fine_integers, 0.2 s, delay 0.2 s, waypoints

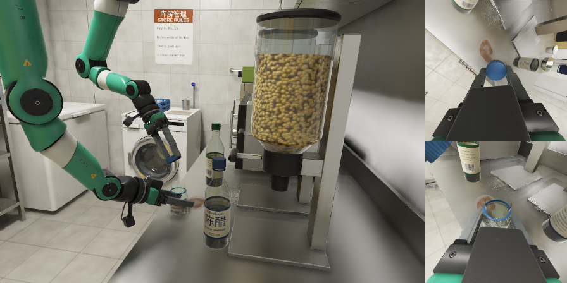R 229 60 45, 59 67 -44, 76 -65 4, 55. L 174 129 154, 54 -23 -81, 66 -48 58, 46. Base. Camera 431 -634 431, -16 95 -27, 98 18 3
22864,6001,4514,-21357,-10138,-13537,5534,17377,12886,15439,22906,12354,5334,4569,0,0,0

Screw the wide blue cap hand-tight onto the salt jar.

22900,5804,5514,-20607,-13549,-14721,4534,16747,10740,16439,18984,16764,2728,3579,6,25,0
